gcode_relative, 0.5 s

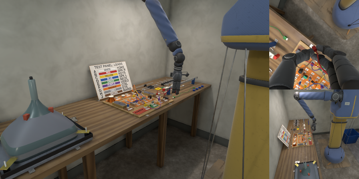R -58 -582 839, -8 -12 -99, 72 68 -15, 0, tips 0 -10 175, 15 14 179, -15 0 173. Base. Camera 956 209 1232, -59 -75 -29, -79 61 0

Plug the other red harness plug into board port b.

G91 G1 X40.5 Y-53.8 Z31.3 A11.5 B0.4 C32.5 S0.0
